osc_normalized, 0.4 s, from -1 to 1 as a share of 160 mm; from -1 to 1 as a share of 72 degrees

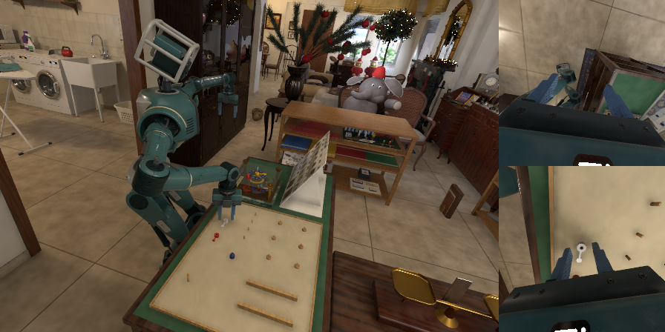R 306 -345 36, 1 0 -100, 100 0 1, 38. L 299 360 240, 0 0 -100, 92 -38 0, 86. Base. Camera 281 -1164 714, 10 88 -47, 99 -7 9

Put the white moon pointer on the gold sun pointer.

[0.003, 0.006, -0.071, 0.000, 0.000, 0.000, 0.31, 0.000, 0.000, 0.000, 0.000, 0.000, 0.000, -0.56, 0.000, 0.000, 0.000]
